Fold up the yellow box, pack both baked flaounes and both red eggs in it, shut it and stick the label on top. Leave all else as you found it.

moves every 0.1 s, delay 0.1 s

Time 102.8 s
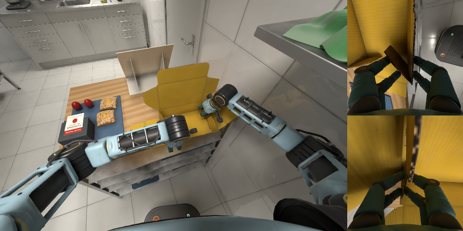C552 R542639366486591540406501465000t518494630i519507631m481501629r481488625e596589283 L498637322492594533522534409038t518521631i519467631m481484631r481522631e430594283 E494552

L501500500501500500500m500504500
L501500500m500502500r500499500
Lt500496499i500506499m500504498r500494498
Lt500495499i500508499m500505498r500491498
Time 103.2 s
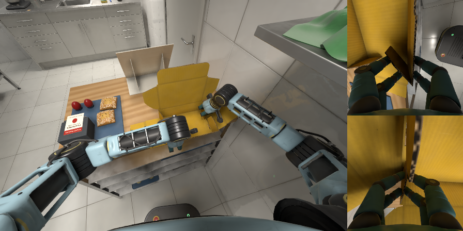C552 R542639366486591540406501465000t518494630i519507631m481501629r481488625e596589283 L498637322492594534522535409038t518521631i519467631m481488631r481522631e430594283 E494552

Lt500496499i500506499m500503498r500494498
Lt500497499i500505499m500503499r500494498
Lt500497499i500505499m500503499r500495498
Li500505499m500503499r500494498
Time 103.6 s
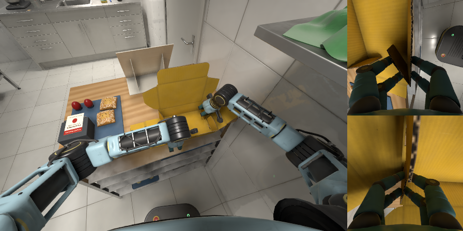C552 R542639366486591540406501465000t518494630i519507631m481501629r481488625e596589283 L498637322492594534522535409029t518517630i519472630m481492629r481517630e430594283 E494552

Lt500496499i500507499m500504499r500493498
Lt500496499m500504499r500493498
Lt500496499m500505498r500493498
Lt500496499i500504500m500506498r500492498
